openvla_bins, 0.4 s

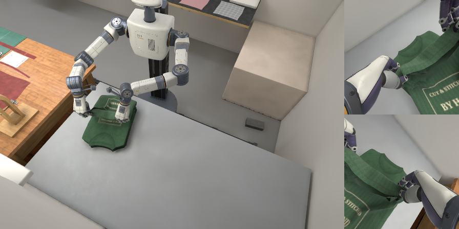R -512 -14 1323, 9 33 94, -6 94 -32, 0, tips 14 49 121, 27 55 125, 2 59 127, -13 51 122, -28 52 110. L -313 17 1332, -8 30 95, 30 -90 31, 0, tips 27 -42 123, 22 -61 127, 4 -52 124, -12 -48 121, -28 -49 109. Base. Camera 1299, 4 -54 -84

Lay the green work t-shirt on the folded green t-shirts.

127 135 129 129 129 128 0 128 128 128 128 128 128 128 128 128 128 128 128 128 128 128 127 133 129 130 127 127 0 128 128 128 128 128 128 128 128 128 128 128 128 128 128 128 128 128 128
